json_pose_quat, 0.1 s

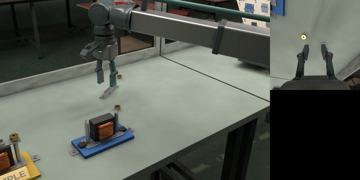R 884 -340 892, 0 0 -100, 85 -53 0, 40. Base. Camera 789 571 1303, 0 -90 -44, -100 0 0
{"arm": {"position": [0.884, -0.340, 0.892], "rotation": [0.001, -0.874, -0.486, -0.001], "gripper": 0.040}, "base": [0.000, 0.000, 0.000]}

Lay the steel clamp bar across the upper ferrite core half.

{"arm": {"position": [0.885, -0.407, 0.872], "rotation": [0.002, -0.848, -0.531, -0.001]}}
